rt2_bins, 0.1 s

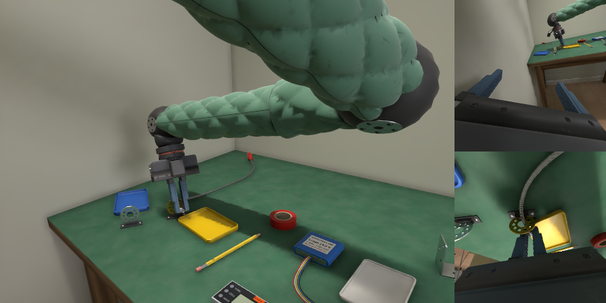R 599 -436 836, -35 -8 -93, 23 -97 0, 11. L 408 173 909, 69 -72 -7, -67 -60 -43, 110. Camera -65 -431 1171, 94 -18 -29, -20 -98 -5

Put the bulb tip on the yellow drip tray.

0 127 127 128 128 127 137 255 128 128 128 128 128 128 0
